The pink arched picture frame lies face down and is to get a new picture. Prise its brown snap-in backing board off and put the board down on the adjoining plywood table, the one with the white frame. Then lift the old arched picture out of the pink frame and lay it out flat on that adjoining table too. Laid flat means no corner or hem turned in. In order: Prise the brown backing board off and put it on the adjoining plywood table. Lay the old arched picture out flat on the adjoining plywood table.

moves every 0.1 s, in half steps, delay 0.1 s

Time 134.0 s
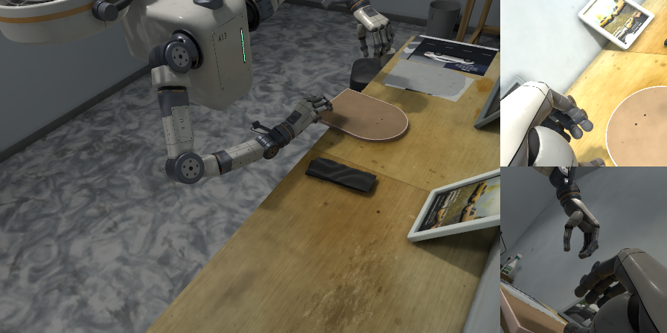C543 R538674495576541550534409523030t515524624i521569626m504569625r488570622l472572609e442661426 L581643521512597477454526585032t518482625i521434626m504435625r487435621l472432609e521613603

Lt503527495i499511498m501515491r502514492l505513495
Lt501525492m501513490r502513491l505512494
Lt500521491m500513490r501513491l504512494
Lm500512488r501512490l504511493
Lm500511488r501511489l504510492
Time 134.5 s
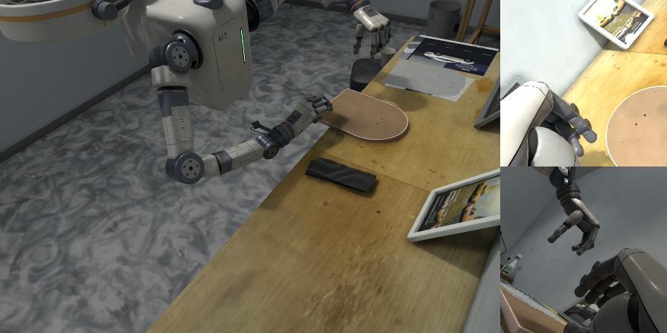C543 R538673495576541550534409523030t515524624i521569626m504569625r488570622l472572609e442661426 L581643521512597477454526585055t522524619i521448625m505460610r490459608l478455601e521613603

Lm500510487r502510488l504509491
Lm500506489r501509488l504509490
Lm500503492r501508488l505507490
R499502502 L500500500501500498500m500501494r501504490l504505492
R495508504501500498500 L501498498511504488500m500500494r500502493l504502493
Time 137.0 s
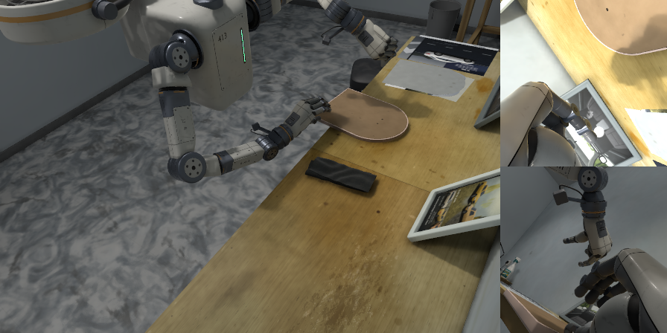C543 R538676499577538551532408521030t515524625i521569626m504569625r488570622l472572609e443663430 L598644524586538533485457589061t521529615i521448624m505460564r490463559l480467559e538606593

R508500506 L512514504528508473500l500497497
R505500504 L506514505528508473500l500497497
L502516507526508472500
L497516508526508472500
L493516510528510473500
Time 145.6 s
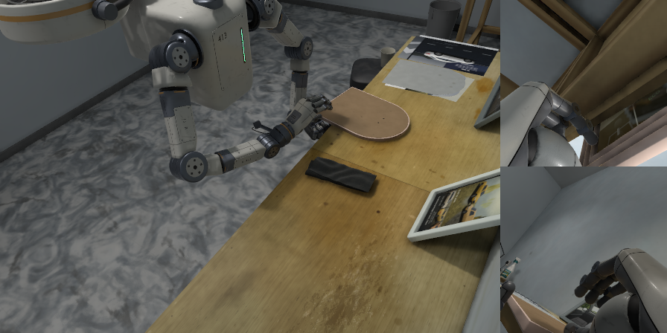C543 R539676500577538551532408521030t515524624i521569626m504569625r488570622l472572609e444663431 L546691507511417445449448568059t521529615i522451622m505460564r490463559l479462554e529657570

R494526498500492500500 L502502507
R494532498500490500500 L504502508
R494530498500488500500 L504502508
R494526498500490500500 L505500506
R496524499500494500500 L506500505
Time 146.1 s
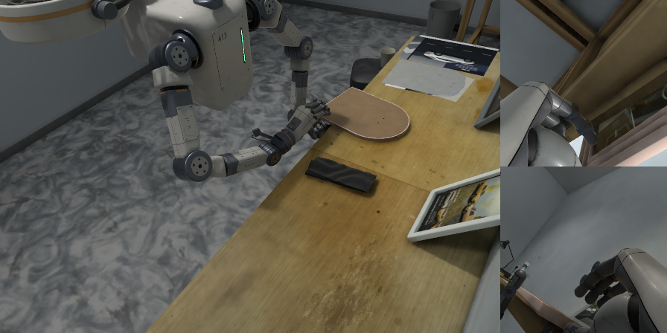C543 R537682500573538556530407523030t515524624i521569626m504569625r488570622l472572609e448661428 L546692508511417445449448568059t521529615i522451622m505460564r490463559l479462554e529657570

R497520500500496500500 L506498505
R500514500 L505494504
R502512501 L503490502
R502510501 L500490500
R500506500 L500492500
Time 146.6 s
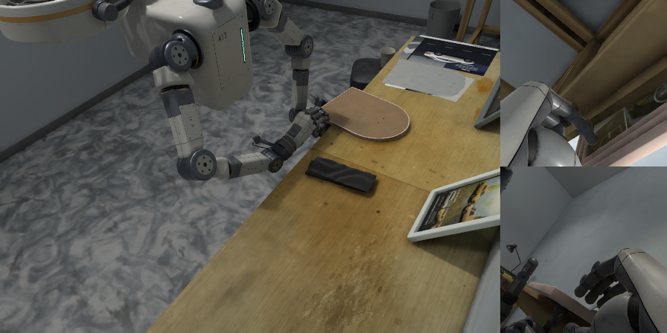C543 R537687500571538559529407524030t515524624i521569626m504569625r488570622l472572609e450661429 L548690510511417445449448568059t521529615i522451622m505460564r490463559l479462554e529655571

L500494500
L500494500
L500492500
L500492500
R500502500 L500492500
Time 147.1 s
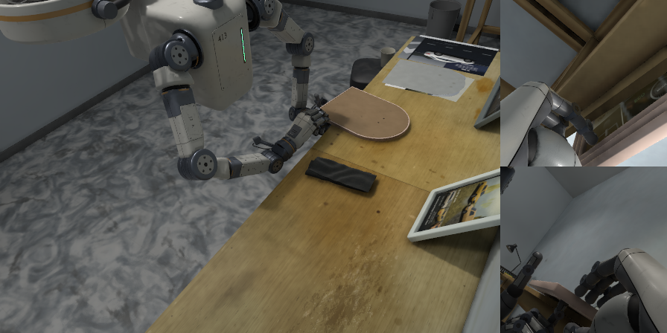C543 R537687500571538559529407524031t515524624i521570626m504569625r488570622l472572609e450662429 L548689510511417445449448568059t521529615i522451623m505460564r490463559l479462554e530654573

L500490500
L501490498
Ri500498499
Rm500498499
Ri500497499
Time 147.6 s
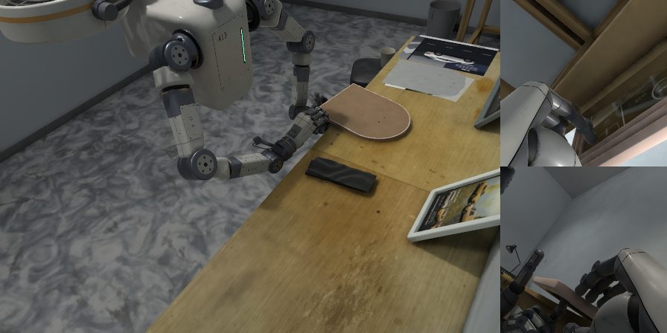C543 R537687500572537559529407524032t515524624i521571626m504571626r488570622l472572609e450662429 L548687510511417445449448568060t521529615i522450623m505460564r490463559l479462554e531653574

hold
Ri500498500m500497499 L498498499
Ri500498500m500496499 L498502499
L498506499
R502504501i500498500 L498508496
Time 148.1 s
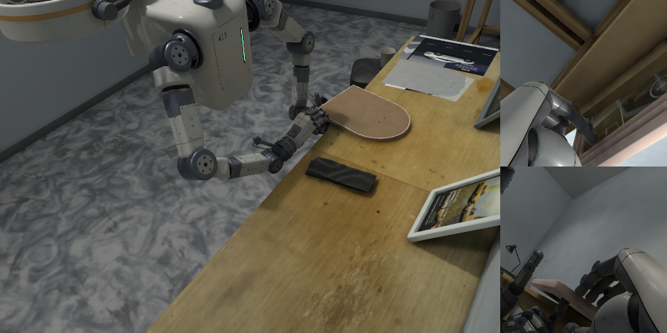C543 R537687500572537559529407524031t515524624i521569625m504570625r488570622l472572609e450662429 L548688510511417445449448568060t521529615i522450623m505460564r490463559l479462554e530653573

Ri500499500m500497499 L498508496
L495504496
Ri500501500m500499500 L494500495
Ri500502500m500501500 L494496495
Rm500501501 L495494496
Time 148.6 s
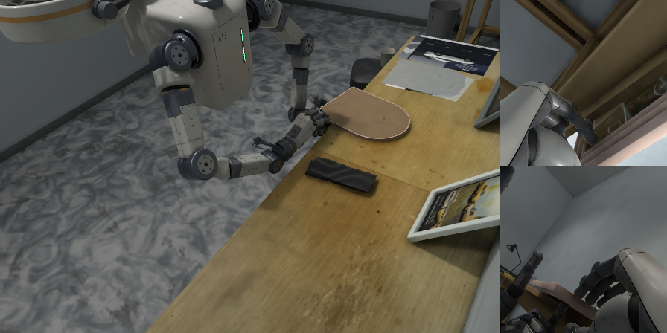C543 R537688500571538559529407524029t515524624i521567625m504568625r488570622l472572609e450662429 L547689509511417445449448568060t521529615i522450623m505460564r490463559l479462554e530655572

Ri500502501 L498492499
L498492499
L500492497
L500492497
L500490497
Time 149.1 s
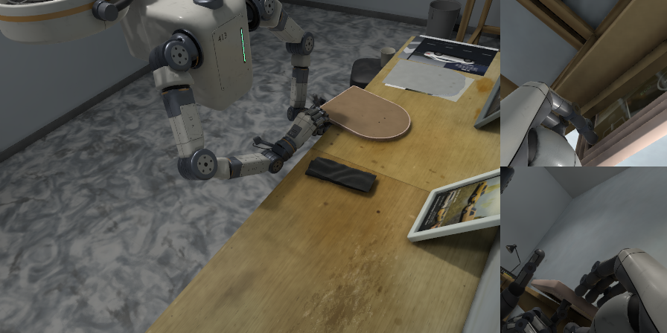C543 R537687500572537559529407524032t515524624i521570626m504571626r488570622l472572609e450662429 L546688508511417445449448568060t521529615i522450623m505460564r490463559l479462554e530654573

L497492498
Rm501496498 L498492499
Rm501495498
Ri500498499 L500494497
Rm500494498
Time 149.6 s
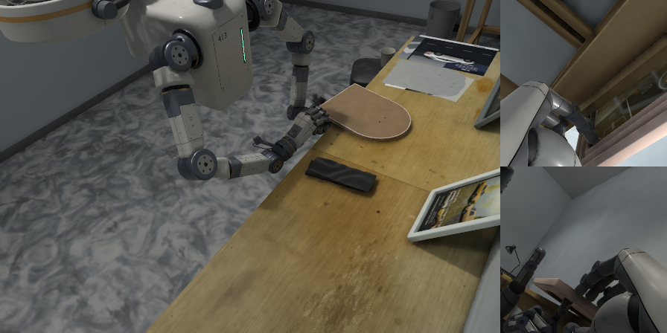C543 R537687500572537559528407524033t515524624i521571626m504573626r488570622l472572609e450662429 L546687508511417445449448568060t521529615i522449623m505460564r490463559l479462554e530653574

Ri500497499m500493498
hold
Rt500493500i500505500m500500499r500507500l500507500
Rt500481500i500519499m500510499r500514500l500518500 L501502498
Rt500471500i500535498m500529499r500523501l499524497 L500508500
R500494500496500505500t500471499i500537496m500532499r500524501l501520494 L500512500
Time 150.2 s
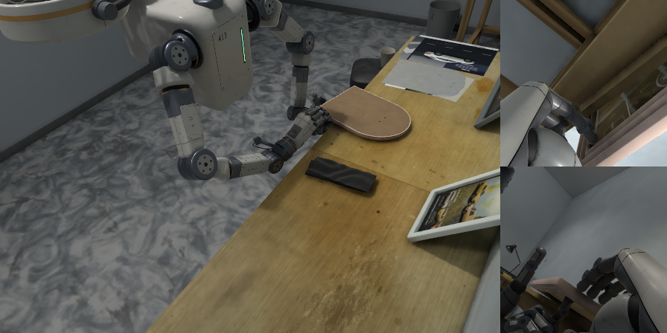C543 R537687500572538559529407524054t515512625i521583625m504579625r487580622l472586610e450662429 L546687508511417445449448568060t521529615i522450623m505460564r490463559l479462554e530653573

R500482500495498506500i500518498r500519499l500514493 L500514500
R501476498491496508500i500502500m500509500r500512498l500508496 L500510500
R502476501490494510500i500495502m500501501r500507499 L502506501
R505470506486492512500 L502504501
R509466512481490516500 L503502500500500500500
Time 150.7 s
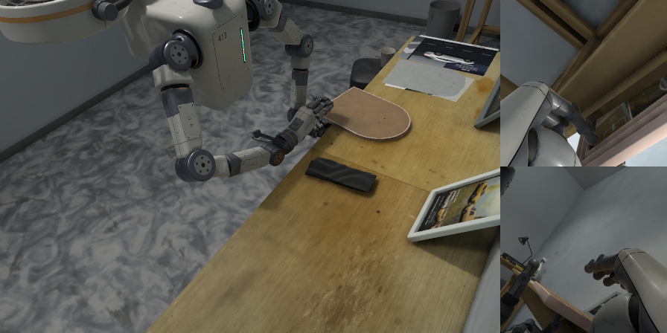C543 R537683500566547558535412532096t515488623i521606624m504607625r487606622l472604603e450659425 L546690508511417445449448568059t521529615i522451622m505460564r490463559l479462554e529655572

R512462514477488518500
R512462517476486519500 L501500498
R512468517474486518500
R514476518472486517500
R517486518471486515500
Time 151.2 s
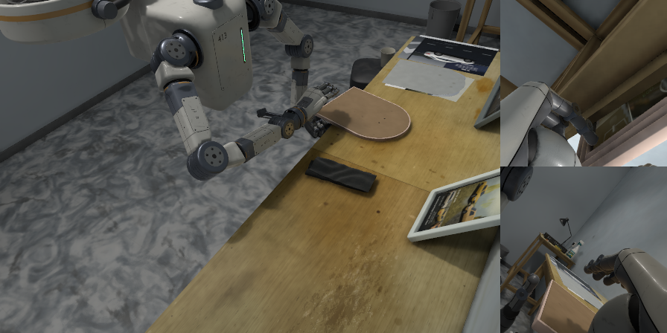C543 R540674504550570551542428556096t515488623i521606624m504607626r487607622l472604602e460648417 L546690508511417445449448568059t521530615i522451622m505460564r490463559l479462554e529655571

R516492519470488513500
R516496519470488513500
R516496519470488513500e573430513
R518498519470490513500
R517498520470488513500
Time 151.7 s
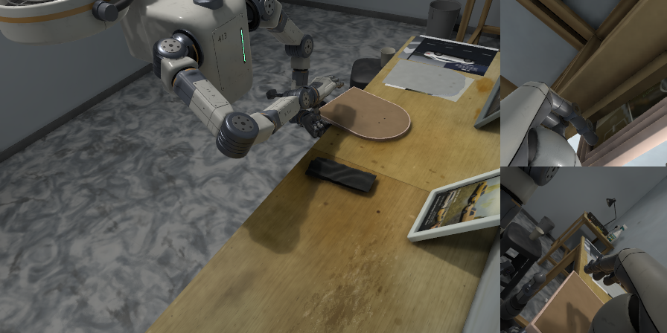C543 R543674508537586536542450576096t515488623i521606624m504607626r487607622l472604602e480630417 L546690508511417445449448568059t521530615i522451622m505460564r490463559l479462554e529655571

R513502520469488511500
R510506520467490510500
R506510519467490510500
R504514515468490509500e541448556
R502516517468490509500e531478551
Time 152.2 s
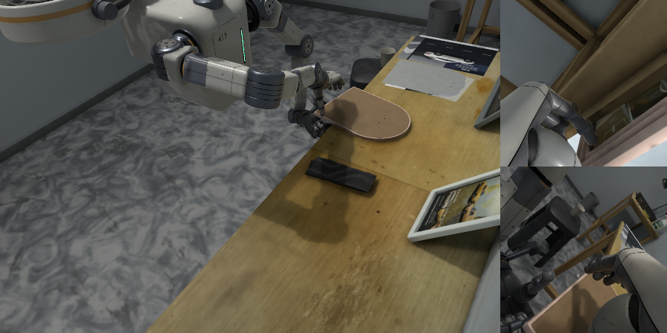C543 R546676513523597508537483592096t515488623i521606624m504607626r487607622l472604602e497608429 L547690508511417445449448568059t521530615i522451622m505460564r490463559l479462554e529655572

R501516516470490507500e525498546
R499510512482494504500
R499502504494498501500
hold
hold
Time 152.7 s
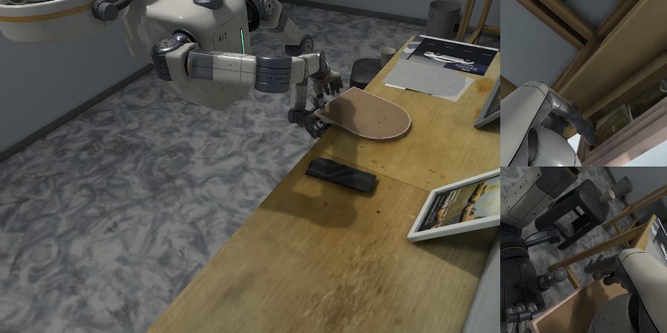C543 R546679515519598492532501595096t515488623i521606624m504607626r487607622l472604602e502606439 L546690508511417445449448568059t521530615i522451622m505460564r490463559l479462554e529655571

hold
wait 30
R503506500
R506510499e500520500
R506512499500502500500e498526499 L498498499e506498495
R506510499e498522499
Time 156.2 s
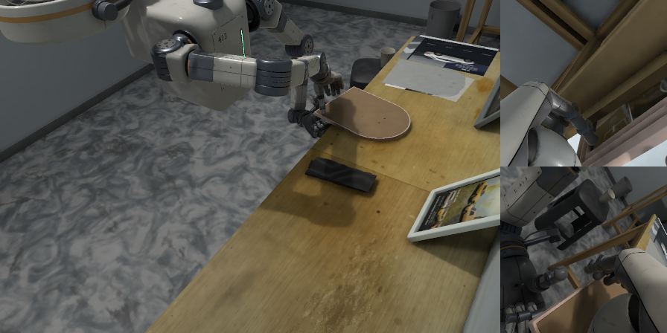C543 R546680515519598492532501595096t515488623i521606624m504607626r487607622l472604602e502608439 L546690508511417445449448568059t521530615i522451622m505460564r490463559l479462554e529656572

R504508501e497522498
R500506500e497524498 L500500500
R500504500e497520498 L500498500
R500506500e497516498 L500498500
L500496500
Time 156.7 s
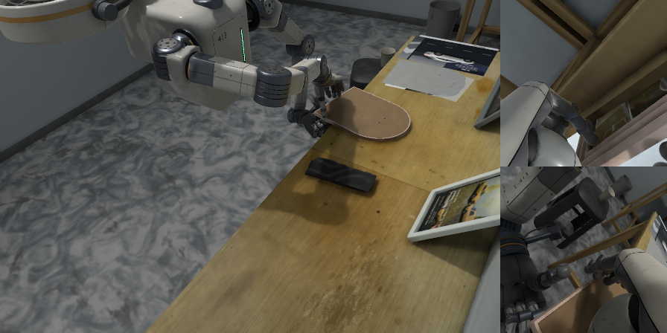C543 R547682515519598492532501595096t515488623i521606624m504607626r487607622l472604602e502614439 L546689508511417445449448568059t521530615i522451622m505460564r490463559l479462554e530655571

L500492500
L500490500
L500490500
L501490498
L501490498
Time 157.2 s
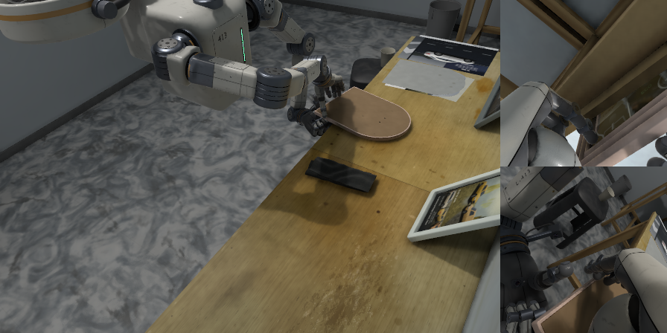C543 R547682515520598492533501595096t515487623i521606624m504607625r487607622l472604602e501614438 L546688508511417445449448568060t521530615i522450623m505460564r490463559l479462554e531654572

Rm500499500 L500490500
L498490499
Rt500504501 L498492499
Rm500498500 L498492499
Rt500505502
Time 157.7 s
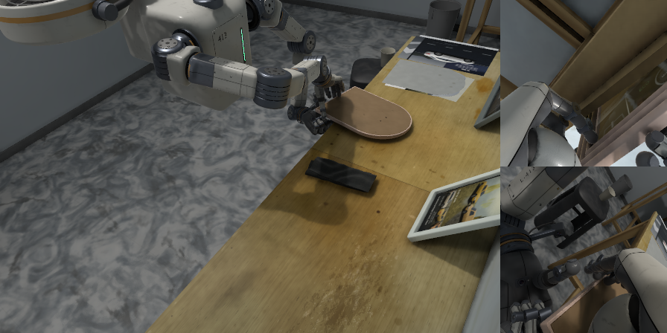C543 R547682515519598492532501595096t516485622i521606624m504607625r487607622l472604602e501614438 L546686508511417445449448568060t521530615i523449623m505460564r490463559l479462554e531653573

Rt499505502 L498494499
Rt499506502m499499500
hold
Rt499507502
Rt498507502
Rt498507502m499498501
Rt498507502 L500502497
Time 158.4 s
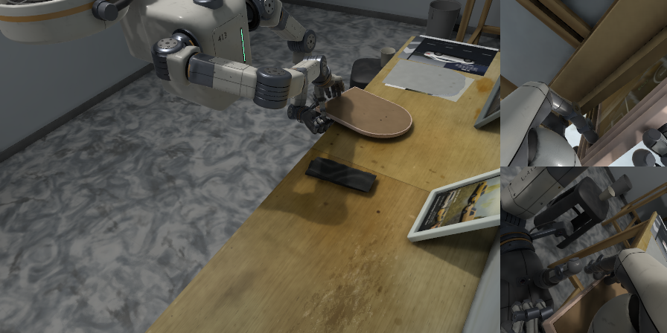C543 R547682515519598492533501595096t516486622i521606624m504607625r487607622l472604602e501614438 L546685508511417445449448568060t521530615i523449623m505460564r490463559l479462554e532652574

Rt498508502r501499500 L500508497
L498512499
R502498501e497512498 L498514499
R502494501m500497500e497516498 L498514499
R502492501t496506501e497514498 L497514500
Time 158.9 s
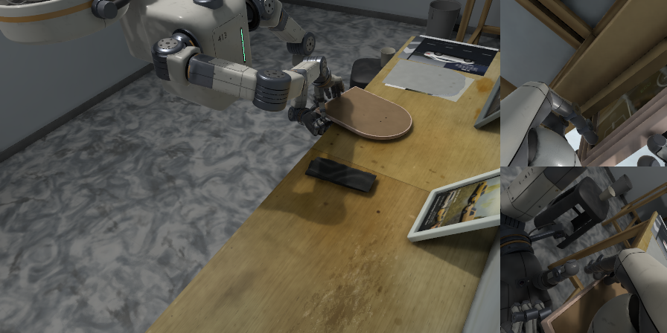C543 R547682515519598492533501594096t517489623i521606624m504607625r488607621l472604602e501616438 L547688508511417445448449569060t521530615i522451623m505460564r490463559l479462554e531654572

Rm500497500e499512502 L499512502
R502496501 L498510499
R500498500t500498500m500501500 L500506500
Rt502495499m500502500
Rt502495499
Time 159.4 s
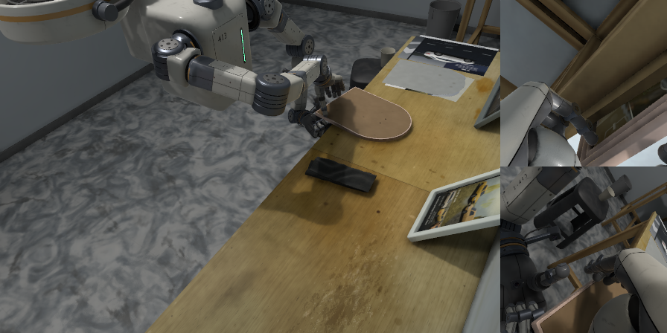C543 R547681515519598492533501595096t514492624i521606624m504605625r488607621l472604602e500618437 L547690508511417445449448569059t521530615i522451622m505460564r490463559l479462554e530655571

Rt501497499 L500500500
hold
hold
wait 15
R502500507500514500500e498522506
R506500512500528500500e496538512 L501498498
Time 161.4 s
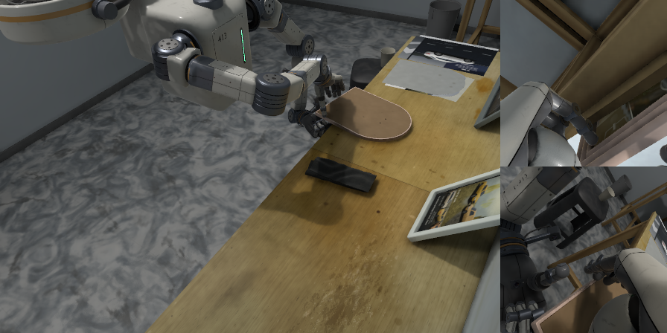C543 R547681515519598492533501595096t515488623i521606624m504606625r488607621l472604602e500618437 L547690508511417445449448568059t521530615i522451622m505460564r490463559l479462554e530655571

R504502511500524500500r499500500e498534513
R502504507500514500500e497524508 L503498500
R500506503 L503498500
R500506500500502500500e495518504 L500496500
L500494500
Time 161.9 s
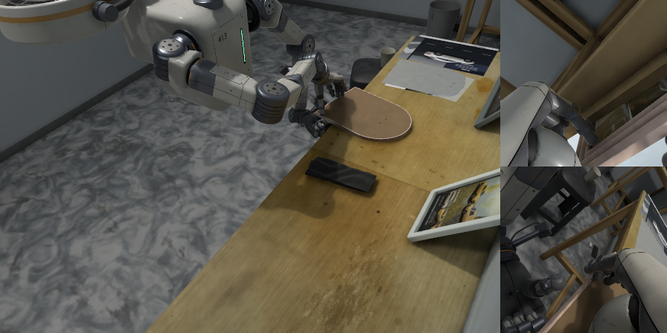C543 R548682517518598489548501588096t515488623i521606624m504606625r487607622l472604602e500625440 L547689508511417445449448568059t521530615i522451622m505460564r490463559l479462554e530655571

L500494500
L500492500
L500490500
hold
hold
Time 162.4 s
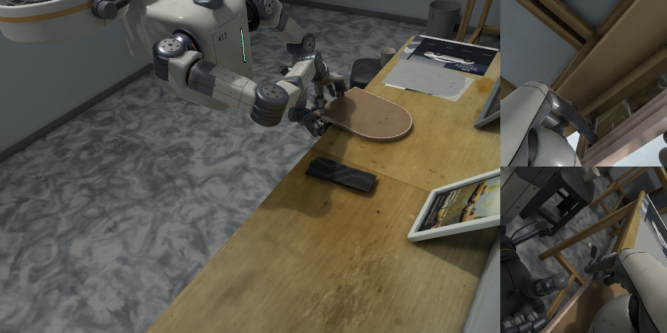C543 R548682517518598490548500588096t514487623i521606624m504607625r487607622l472604602e499627440 L547688508511417445449448568060t521530615i522450623m505460564r490463559l479462554e531654572

L501496498
hold
Rt502502501
Rm501499501
Rt503502501
hold
Rt503502500m501499500
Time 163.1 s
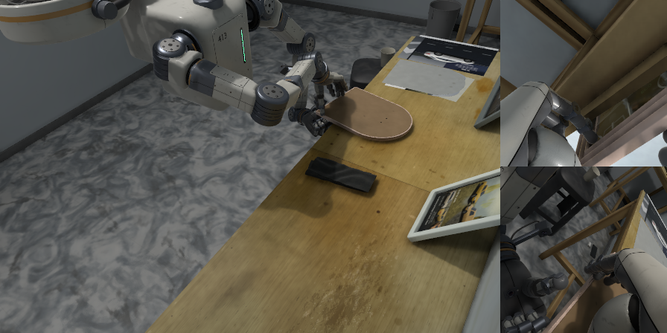C543 R548682517518598489548501588096t514487623i521606624m504607625r487607622l472604602e499627440 L547688508511417445449448568060t521530615i522449623m505460564r490463559l479462554e531654572

L500494500
L500492500
Rt503503501m500498501 L501490498
Rt500502500 L498494499
Rt499503500 L500494500
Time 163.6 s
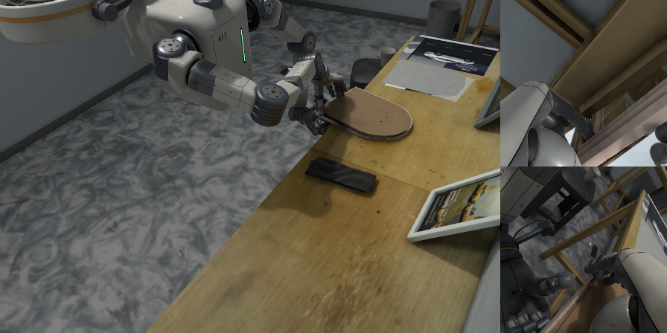C543 R548682517518598489548501588096t517488623i521606624m505607625r487607622l472604602e499627440 L547687508511417445449448568060t521530615i522450623m505460564r490463559l479462554e531653573

Rt499503501 L500496500
Rt499504501
Rm500498500
Rt499503501m500497500
hold
Rt499502500
Rt498502500m499497500
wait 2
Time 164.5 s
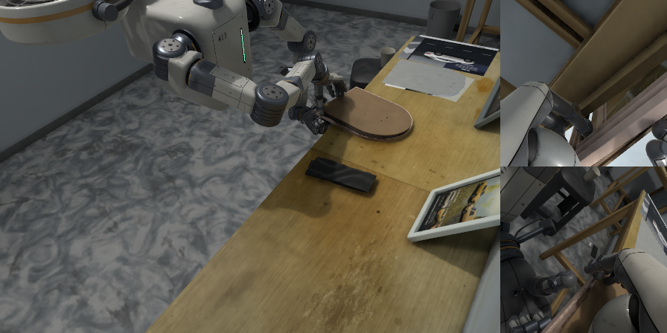C543 R548682517518598489548501588096t516490623i521606624m504607625r487607622l472604602e499627440 L547686508511417445449448568060t521530615i522451623m505460564r490463559l479462554e532652573

Rm500497501
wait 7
Rm500497501
hold
hold
hold
hold
Rt498502500
hold
hold
Rm499496501
hold
hold
hold
hold
hold
hold
Rm500496501
Rt499502501
hold
hold
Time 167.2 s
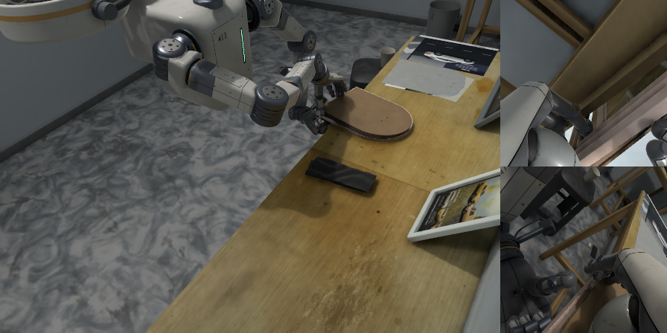C543 R548682517518598490548500588096t515490623i521606624m504606625r487607622l472604602e499627440 L547686508511417445449448568060t521530615i522451623m505460564r490463559l479462554e532652573

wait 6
Rt500502500
hold
hold
hold
hold
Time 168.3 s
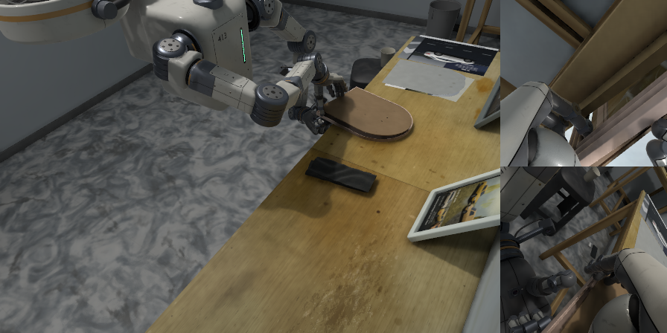C543 R548682517518598490548500588096t516491623i521606624m504606625r487607622l472604602e499627440 L547686508511417445449448568060t521530615i522451623m505460564r490463559l479462554e532652573

Rm500496500
Rt499502500
hold
Rm500497501
hold
Rt498501501
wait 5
Rm500498501
hold
Rt499507502i500495501m500495500r500496500l500498501
R495496494508502496500t500506502i500484501m500488500r500488500l501491505e483518480
R489488484518506489500t500505501i500485501r500488500l500492504e466532459
R487482480525508484500t501502501i500488500m500488500r500488500l500494503e455536451
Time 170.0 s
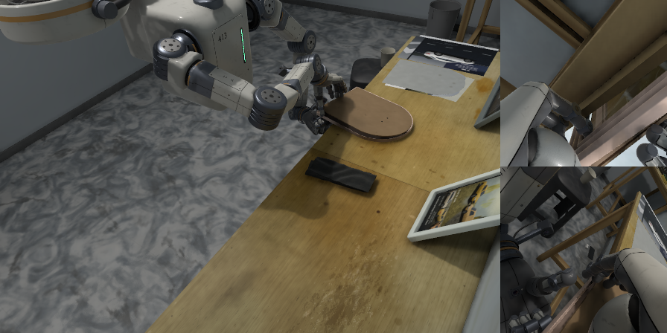C543 R547681516520598494549495587088t514493624i521594626m505599625r487598622l472599605e498629438 L547686508511417445449448568060t521530615i522450623m505460564r490463559l479462554e532652573

R489480482526508482500i500488500m499488500r500488500l500493503
R488482483525506484500t500499500i500488500m500488500r500488500l501492503
R486484482525506484500t500499500i500488500m500488500r500488500l501489502
R489488482526508482500i500489500m500488500r500488500l500488500 L500498500
R492492484526508482500t500499500i500495500m500488500r500489500l500490499 L500498500501500498500
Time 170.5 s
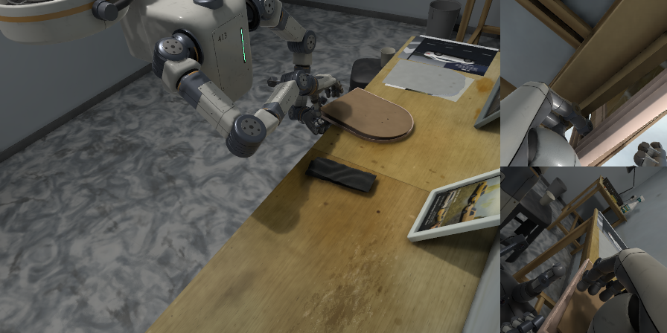C543 R544676512536592515552467579070t515493625i521576626m504580626r487579622l473584610e484639426 L547686508511417445449448568060t521530615i522450623m505460564r490463559l479462554e532652573

R494494485525506484500t500499500i500496500m500495500r500495500l500491499 L500498500502500497500
R494496485525506484500i500498500m500495500r500496500l500495500 L500496500502500497500
R492498484526508482500t500513503i500493499m500498499l500495500 L500496500502500497500
R492500484528508483500t500501500i500499500m500497500 L500496500502500497500
R492500484525506484500t500508499m500499500 L500496500502500497500
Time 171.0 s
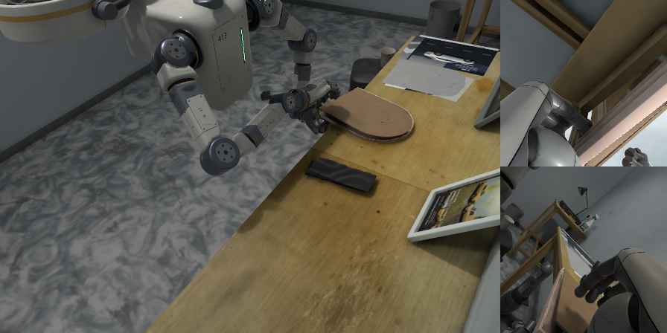C543 R543674508552579533550441563056t515498626i521567625m504570625r487570622l473572609e467651423 L547685508509418443448448567060t521530615i522450623m505460564r490463559l479462554e532652574

R494500485525506484500 L502498501502500497500
R494502485525508484500t500506499 L502498501502500497500
R491504486526508482500t500508499 L502498501502500497500
R492506487526508482500t500511500 L500496500502500497500
R492506487525508484500t500513500 L500496500502500497500
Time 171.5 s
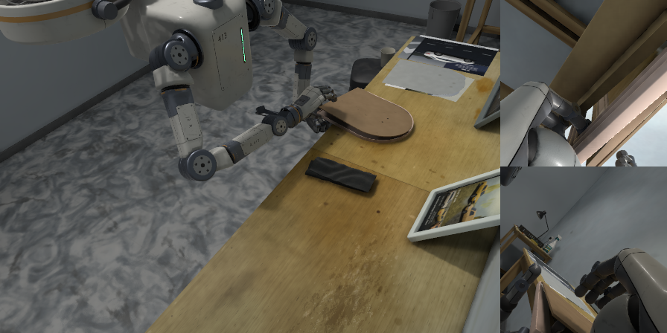C543 R541674504565560547542420543047t515507624i521569625m504569625r487570622l473571609e451660427 L547685508506419441446448566060t521530615i522451623m505460564r490463559l479462554e533651575

R493506490525506484500t500515500
R496508492525506484500t501514498i500493498m500496499
R499510494518506489500t500503500i500501500m499500500
R501510498t500508498i500497499m500498499
R502510501t499500501i500504501m500502501
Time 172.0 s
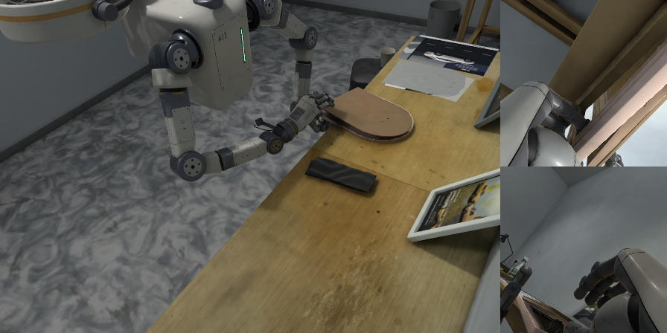C543 R541675502574541553533409524027t516525624i521566624m504567625r487570622l473571609e442666436 L547684508505420441446448566060t521530615i522451623m505460564r490463559l479462554e533650575

R503510502
R502508501
hold
hold
R506500505
R512498511
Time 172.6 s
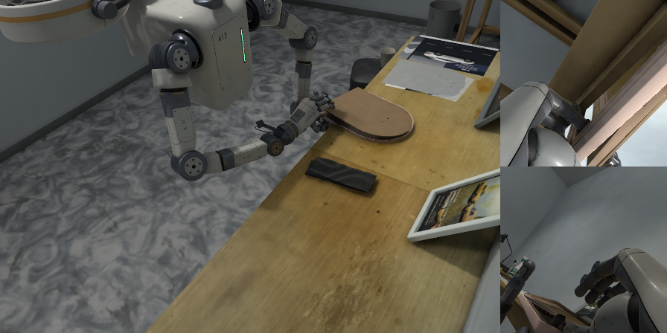C543 R541677502575541553533409524030t515525625i521569625m504569626r487570622l473571609e443667437 L547684508505420441446448566060t521530615i522451623m505460564r490463559l479462554e533650575

R512498511
R510500507
R506500505
R503500502
R502494501
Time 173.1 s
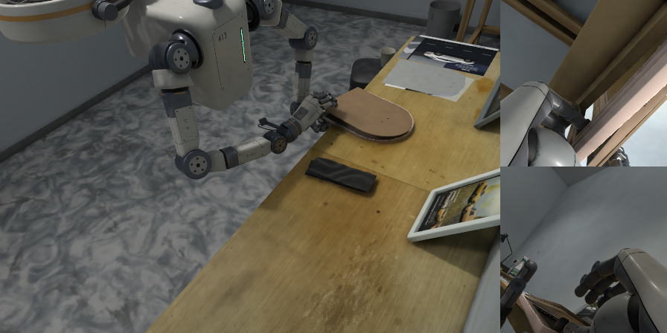C543 R544677505574541553533409524030t515525625i521569625m504569626r487570622l473571609e445667438 L547684508505420441446448566060t521530615i522451623m505460564r490463559l479462554e533650575

R502490501
R500488500 L500502500
R501488498 L500504500
R503486500 L500506500
R502482501 L500510500
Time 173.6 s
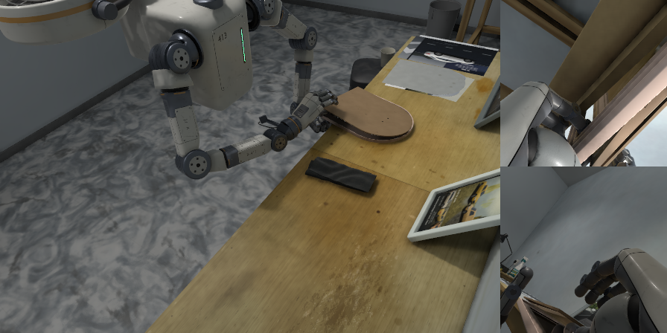C543 R544674505574541553533409524030t515524625i521569625m504569626r487570622l473571609e445667438 L547685508505420441446448566060t521530615i522451623m505460564r490463559l479462554e533650575

R502480501 L500512500
R503478500 L500510500
R504478501 L500510500
R504478501t501500499 L500512500
R504478501 L499512502
